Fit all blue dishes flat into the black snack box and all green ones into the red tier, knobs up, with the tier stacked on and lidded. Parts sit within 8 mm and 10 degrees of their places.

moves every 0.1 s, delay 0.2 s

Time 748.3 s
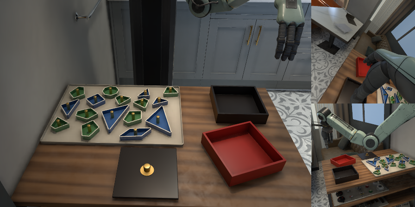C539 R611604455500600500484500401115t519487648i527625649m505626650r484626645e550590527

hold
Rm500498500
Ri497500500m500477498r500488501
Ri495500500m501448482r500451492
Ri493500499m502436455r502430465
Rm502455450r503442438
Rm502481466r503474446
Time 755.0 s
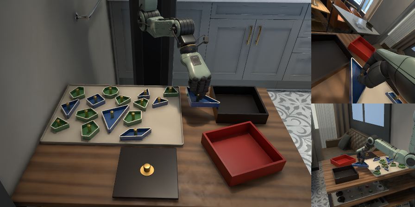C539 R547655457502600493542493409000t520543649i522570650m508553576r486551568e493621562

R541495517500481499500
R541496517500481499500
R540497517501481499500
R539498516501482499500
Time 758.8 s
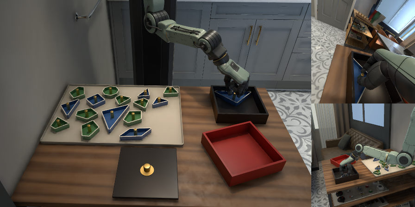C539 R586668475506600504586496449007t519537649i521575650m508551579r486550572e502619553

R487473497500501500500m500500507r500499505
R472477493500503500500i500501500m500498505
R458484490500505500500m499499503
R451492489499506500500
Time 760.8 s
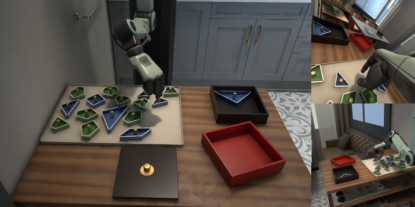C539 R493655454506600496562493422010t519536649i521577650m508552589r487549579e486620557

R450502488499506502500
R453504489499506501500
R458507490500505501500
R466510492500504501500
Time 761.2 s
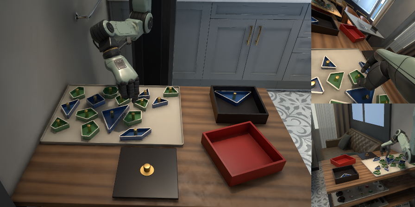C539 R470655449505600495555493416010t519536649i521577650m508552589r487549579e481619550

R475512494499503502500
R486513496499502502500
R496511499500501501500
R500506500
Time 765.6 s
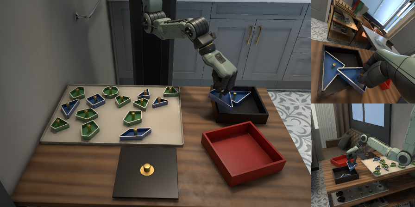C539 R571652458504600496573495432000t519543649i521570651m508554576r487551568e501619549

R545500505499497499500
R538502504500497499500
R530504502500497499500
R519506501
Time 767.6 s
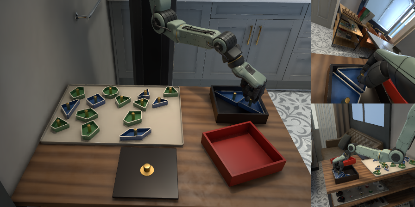C539 R598666461510599496577490437000t519543649i521570651m508554576r487551568e511616544

R500505501t500502499i500498499
R500503500t500499500i500501500r500499500
Rr500499500
Rt500499500i500501500
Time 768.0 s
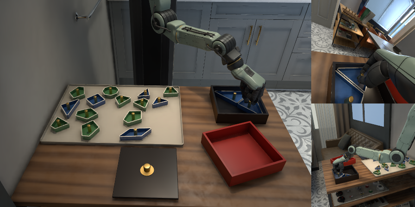C539 R599669461510599496577490437001t519542649i521571651m508554576r487551568e511616545

Ri500501500
Rt500497500i499503500
Rt500495500i499505500m500499503r500499503
Rt501497500i500503500m500500505r500499506
Rm500497507r500498508
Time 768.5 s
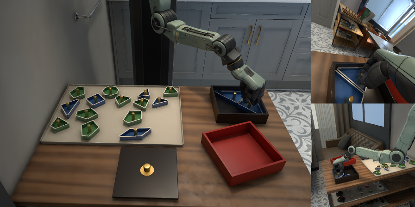C539 R599669461510599496577490437006t519538649i521574651m508553577r487550569e511616545

R500497500m500499508r500499507
R500490500m500501505r500499505
R497481500t500498500i499501500m500502504r500500503
R490473501499498501500i499502499m500500503r500500502
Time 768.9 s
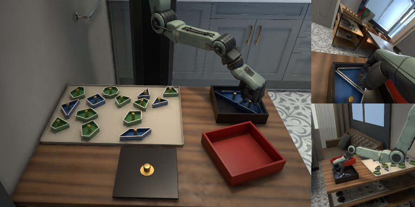C539 R599667461510599496577490437008t520537649i521576651m508552586r487548578e511616545

R478472502498495502500m500500502
R462479503497491503500i500501500m500500502
R451488504496488504500
R446495505495487504500
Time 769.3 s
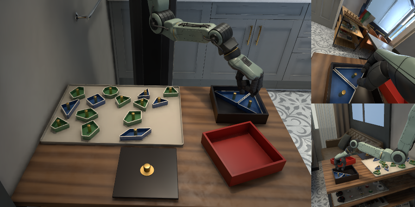C539 R589656462508599493582489443011t519535649i521577650m508553589r487548580e506617547

R445498505495487504500
R445500505496487504500
R444501504496486504500
R444501504495486503500
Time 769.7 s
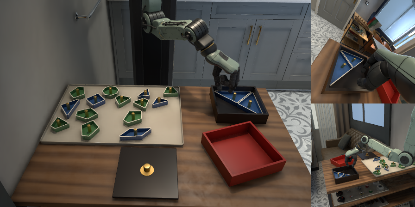C539 R565654464505599486592490461011t519535649i521578650m508553589r487548580e496620555

R444500504494487503500
R444500505494487503500
R444501505495487503500
R445501504495487503500
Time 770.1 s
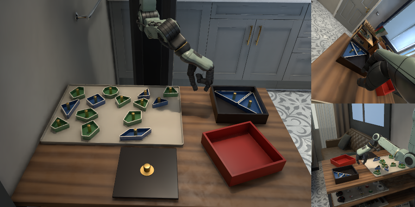C539 R540654466505597477598490482011t519535649i521577650m508553589r487548580e491621562

R445503504495487503500
R447506504495488502500
R453509504495489502500
R463512503496491502500
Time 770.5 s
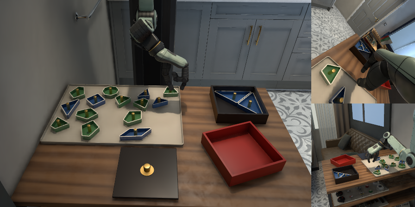C539 R516655468509595470600492502011t519535649i521577650m508553589r487548580e489621563

R474514502498494501500
R486513501
R495511500
hold
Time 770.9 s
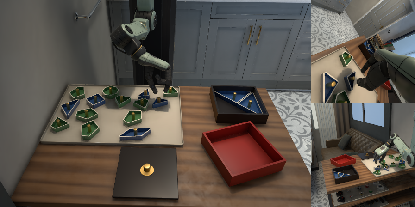C539 R505660469511594466599492511011t519535649i521577650m508553589r487548580e488621562

R500501500500500501500
hold
hold
R500506500
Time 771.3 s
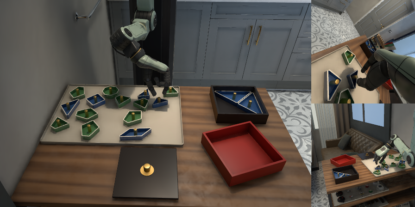C539 R504662469510594467599493512011t519535649i521577650m508553589r487548580e488621562

R500513500
R500514500
R500512500t500502500i500497500
R500508500t500505500i501494500
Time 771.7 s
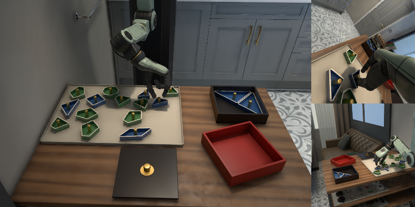C539 R504666468510594467599493512011t519535649i521577650m508553589r487548580e488621562

R500504500t500505500i501494500
R500502500t500505500i501494500
Rt500505500
Rt501503499i501496499
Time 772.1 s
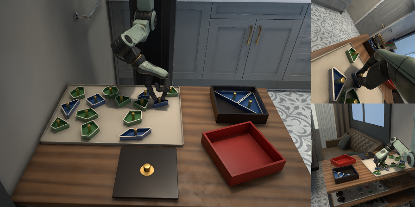C539 R504668468510594467599493512004t519539649i521572651m508553589r487548580e488621562

Rt501506498i501493497m500500497r500500497
Rm500499496r500500496
R500500500
R500494500m500500496r500500497
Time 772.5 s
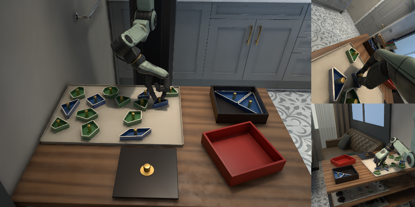C539 R504668468510594467599494511003t519539649i522570650m508553587r487548577e488621562

R502487499m500500496r500500497
R512481497500501500500t501506498i501494498m500500496r500500497
R524479495500503500500m500500496r500501497
R537482491500505500500m500500496r500501497
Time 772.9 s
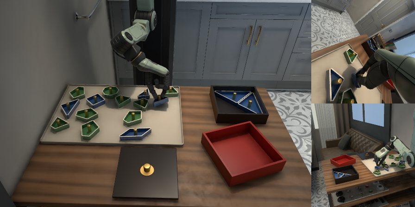C539 R506663468510594467599494511001t519541648i522569649m508552582r487548573e488621562

R546488488500506499500
R550492487500506499500m500501497r500501497
R551493487499507499500
R552494487499507499500
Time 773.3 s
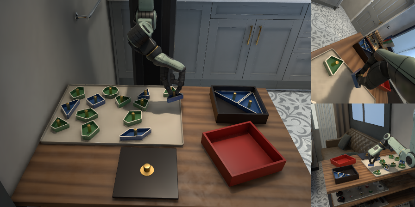C539 R525657463506594467600494502001t519541648i522569649m508553578r487550570e490621561

R551494488499507499500m500501499r500502499
R551495487499507499500
R552495487499506499500
R552495487500506499500
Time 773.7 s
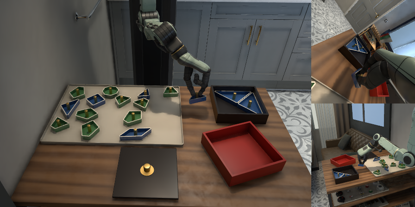C539 R547655457502594466599494491001t520541648i522569649m509554576r487552568e493620556

R552494487499507499500
R551494487499507499500
R550495487499506499500
R549497487499506499500
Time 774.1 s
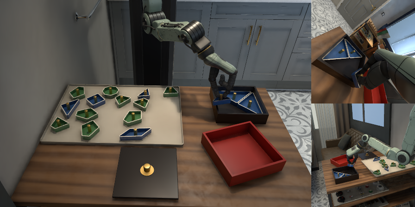C539 R570653452498594466598495481001t520541648i522569649m509554576r487552568e501618547

R545499488499506499500
R538501490499505499500
R529503492499504499500
R519505495
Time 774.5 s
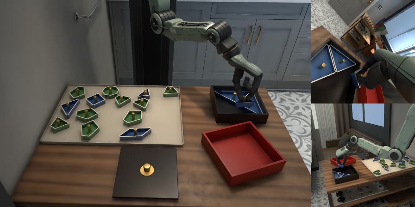C539 R588652447496594466596494473001t520541648i522569649m509554576r487552568e510615540

R510506497500501499500
R504505499
hold
hold
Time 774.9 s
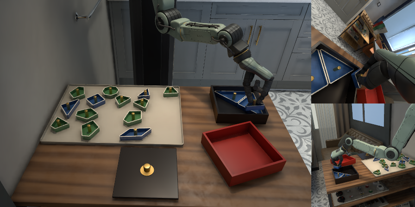C539 R596655445496594466595494470001t520541648i522569649m509554576r487552568e515612536

hold
hold
R500501498501502505500
R501503498502503509500
R502506498
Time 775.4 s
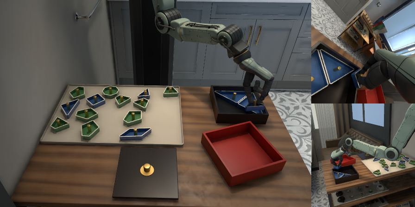C539 R595655445493594467595496469001t520541648i522569649m509554576r487552568e516612536

R501510500
R500511499500500500500
R499513498
R499512498
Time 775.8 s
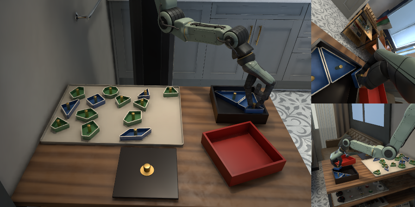C539 R596659444487594468594502467001t520541648i522569649m509554576r487552568e518611534

R500512499
R503510500
R504509501
R503508500
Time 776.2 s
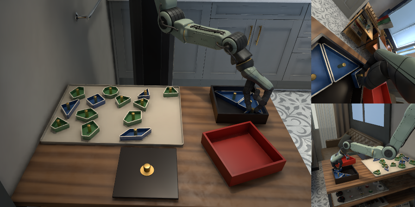C539 R596665444487594468594502467001t520541648i522569649m509554576r487552568e518611534

R501507500t500504499i501496499
R501504500t500501500i500498500
R500503500t500499500i500501500
hold
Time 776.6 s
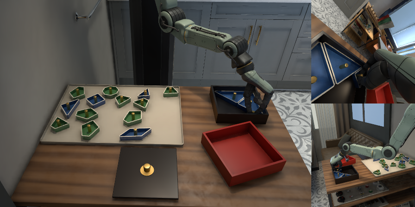C539 R597668444487594468594502467002t519541648i522569650m509554576r487552568e519610534

Rt500499500i500501500
Rt500499500i499501500
Rt500498500
R500499500i500501500
R500493500
R499485500i500502500m500500501r500499501
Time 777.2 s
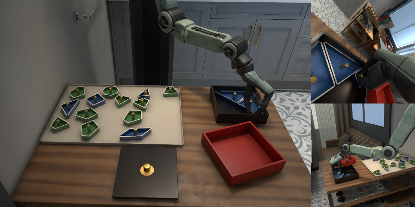C539 R597668444487594468594502467005t519538648i521571650m509554576r487552568e519610534

R491477502500502500500t500498500i499505500m500498505r500498505
R481474503501503500500m500496507r500499506
R467479505502505499500t500498500i499504500m500499505r500499506
R454487507503508499500m500500503r500499506
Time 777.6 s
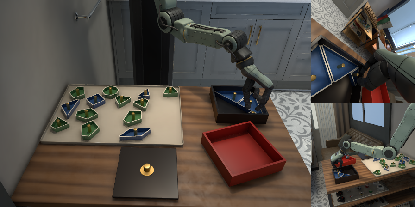C539 R593659444487594468594501465008t519537648i521575650m509552581r487550572e517612535

R448493508503509498500m500500503r500498505
R447497507503509498500m499500503r500499504
R446500508503509499500m499500503
R446500508503509499500m500500503
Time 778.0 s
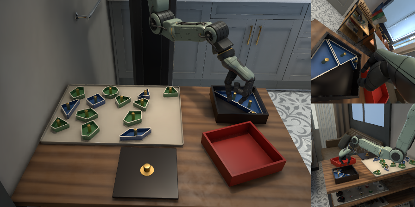C539 R571655448487596474589499454009t519536648i521577650m508551585r487549579e505617544

R447500508503509498500m500500503
R446500508503509498500
R446501508503509498500m500501502
R446501508503509498500
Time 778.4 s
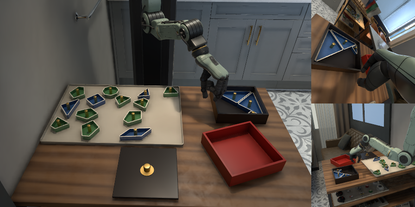C539 R548655452488597479582498443009t519536648i521577650m508551588r487549580e496620554

R446500508502509499500
R446500508502509498500
R446500508502509498500
R446501508502509498500
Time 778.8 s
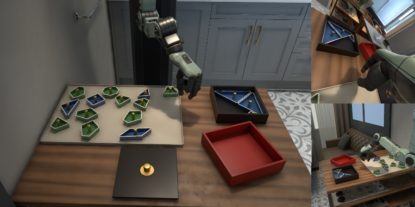C539 R524654456490598484574497432010t519536648i521577650m508552589r487549580e491621564

R446501508502509498500
R446500508502509498500
R446500508502509498500
R446500508502509498500
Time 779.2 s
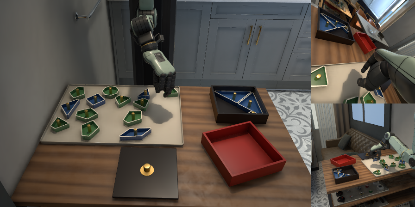C539 R501654460492599487564495423010t519536648i521577650m508552589r487549580e490621570

R446500508502509498500
R446500508502509498500
R446501508502508498500
R446501508502508498500
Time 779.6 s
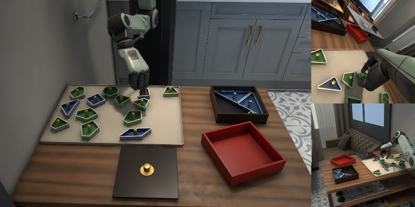C539 R477654464496599490553494415010t519536648i521577650m508552589r487549580e490621569

R445501508502509498500
R445501508501509498500
R449504508501509498500
R453507507501508498500
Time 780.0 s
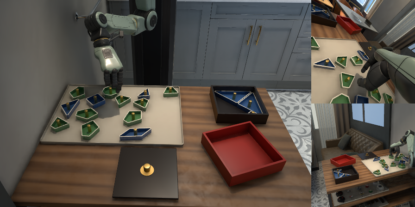C539 R454654467499600492542493409010t519536648i521577650m508552589r487549580e486621564

R462511506501506498500
R472513504501505499500
R484513502
R494511501
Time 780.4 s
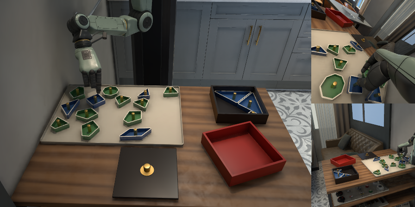C539 R437659470503600493532492406010t519536648i521577650m508552589r487549580e481620560

R499506501
R500502501
hold
hold
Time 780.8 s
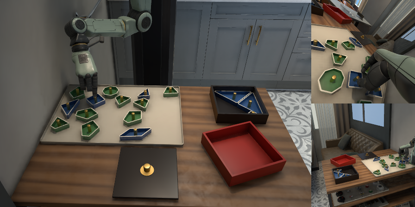C539 R435662471502600493532493405010t519536648i521577650m508552589r487549580e481620560

R501506499
R501512499
R501514500
R500512500
R500509500t500503501i500497501
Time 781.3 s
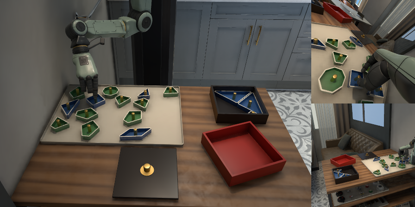C539 R436665470502600493532493405010t519536648i521577650m508552589r487549580e481620561

R500504500
Rt500504500i500496500
R500500500t501506500i501494500
Ri501494500
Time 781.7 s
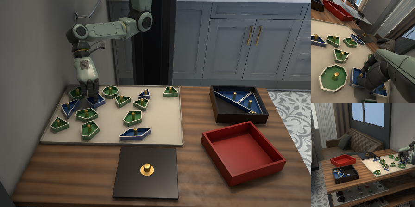C539 R436669470502600493532493405006t519538649i521575651m508552589r487549580e482620561

Rt500505500i501494500
Rt500502499i500497499
Rt500506498i501494498m500500498r500500498
R500494500t500508497i501492497m500499496r500500496
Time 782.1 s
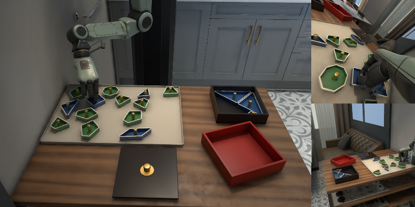C539 R436668470502600493532493405000t520542649i521570651m508552589r487549580e482620561

R502486500
R511480499t501508498i501491498m500500496r500500497
R522479497m500500496r500500497
R536482495m500500496r500500497
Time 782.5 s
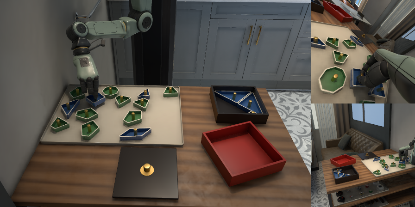C539 R438663470502600493532493405000t519542649i521570650m508552585r487549575e482621561

R546488494t502509498m500500496r500501497
R550493493i501492497m500500496r500501497
R551495493500499499500
R551496494m500501497r500501497
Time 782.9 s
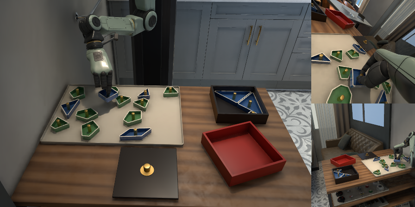C539 R456657467501600494532494405000t519542649i521569651m508552580r487550571e489621567

R551497494
R552497493
R552497493m500501498r500501498
R551497493499499499500
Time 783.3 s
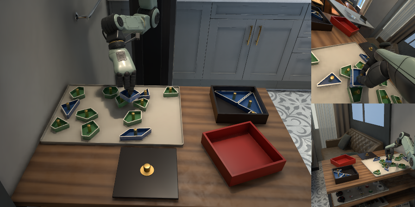C539 R479656465501600494532494406000t519542649i521569650m508553577r487551569e492621574

R551497493
R551497493
R551497493
R552497493500499499500
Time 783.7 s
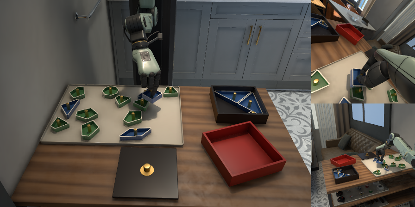C539 R502655461501600494533494406000t519542649i521569650m508554575r487551567e490621575

R552497493
R551497493
R551497493
R551497492500499499500
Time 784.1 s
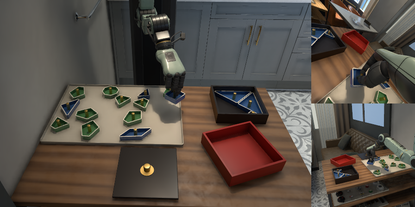C539 R525653459501600494533494406000t519542649i521569650m508554575r487551567e490621569

R551496493
R551496493
R551497493499499499500
R551497493
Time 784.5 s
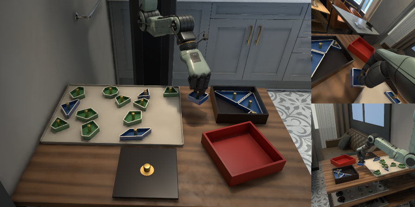C539 R548652455502600494534494406000t519542649i521569650m508554575r487551567e495620559

R551497494
R548499494
R543502494500499499500
R536504495t503509497
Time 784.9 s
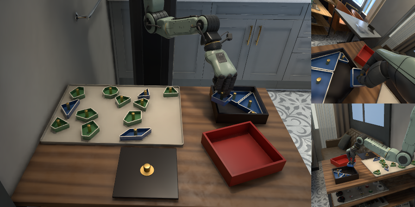C539 R570651452502600493535493406000t519542649i521569650m508554575r487551567e504618549

R528505496
R518506498
R509507499
R503505500
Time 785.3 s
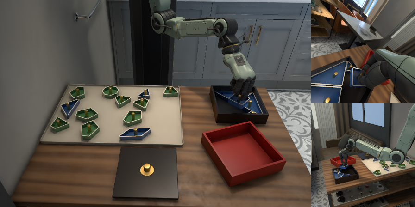C539 R583654450502600494535493407000t520542649i521569650m508554575r487551567e511616544

hold
hold
hold
hold
